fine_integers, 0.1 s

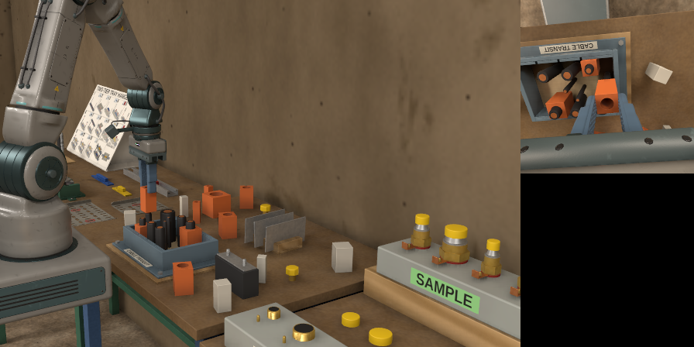R 389 183 156, 0 0 -100, -2 100 0, 29. Base. Camera -293 -1347 629, 53 81 -26, 84 -55 1
38903,18283,15622,273,-31373,-38,2855,0,0,0

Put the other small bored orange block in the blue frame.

38824,18351,13912,274,-31367,-31,1855,1,0,-1
